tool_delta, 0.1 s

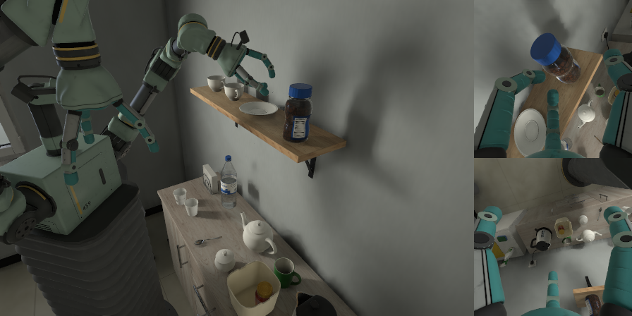R -236 233 421, 0 100 0, 25 0 97, 142, tips 0 -82 147, 71 41 147, -71 41 147. L 84 199 776, 85 52 -8, -15 10 -98, 66, tips 0 81 146, 18 -11 147, -18 -11 146. Camera 1008, 0 51 86, 100 0 0

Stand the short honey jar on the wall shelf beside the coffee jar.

R498500501 L456543484499498500501t500500500i500500500m500500500
